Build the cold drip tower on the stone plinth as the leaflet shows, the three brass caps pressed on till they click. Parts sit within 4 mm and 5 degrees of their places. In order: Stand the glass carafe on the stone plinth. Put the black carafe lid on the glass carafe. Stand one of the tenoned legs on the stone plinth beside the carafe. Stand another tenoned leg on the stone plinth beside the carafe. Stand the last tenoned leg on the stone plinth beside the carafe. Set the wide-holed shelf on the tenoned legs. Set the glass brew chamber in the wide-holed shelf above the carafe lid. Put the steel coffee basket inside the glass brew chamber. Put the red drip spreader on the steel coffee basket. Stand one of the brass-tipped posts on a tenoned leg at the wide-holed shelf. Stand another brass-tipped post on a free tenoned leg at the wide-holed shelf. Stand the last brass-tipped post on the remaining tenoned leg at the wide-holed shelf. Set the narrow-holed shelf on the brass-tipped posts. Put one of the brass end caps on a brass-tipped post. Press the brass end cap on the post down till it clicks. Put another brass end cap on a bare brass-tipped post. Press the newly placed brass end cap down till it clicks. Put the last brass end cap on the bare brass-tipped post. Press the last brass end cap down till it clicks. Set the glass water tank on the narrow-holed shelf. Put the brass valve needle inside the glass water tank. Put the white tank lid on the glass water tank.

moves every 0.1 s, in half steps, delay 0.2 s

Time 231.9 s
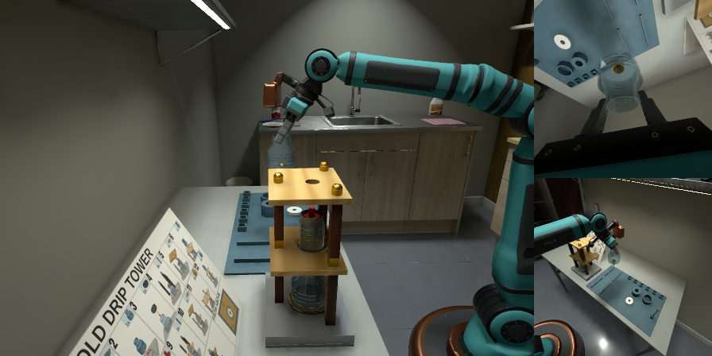C520 R509552486453587513474500403053

R522422382
R522424382
R522424380
R522424382
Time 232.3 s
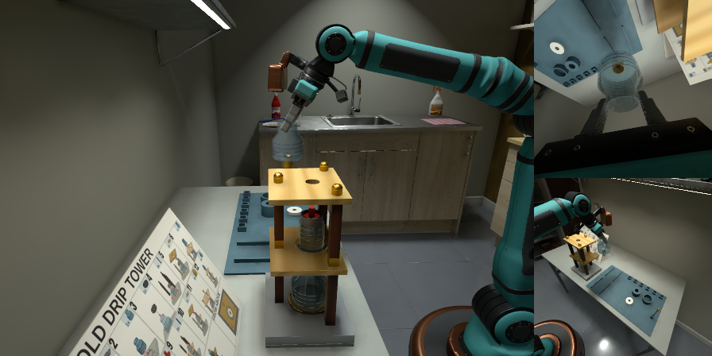C520 R512540466453587513474500403053

R522424382
R522424382
R522426380
R524430380
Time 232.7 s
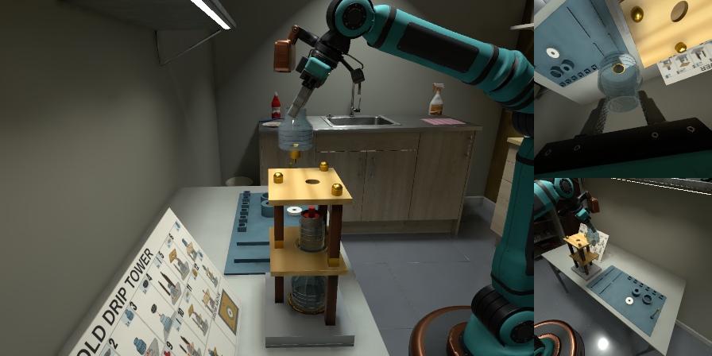C520 R516528446453587513474500403053

R524444380
R522466382
R519502400
R516538421
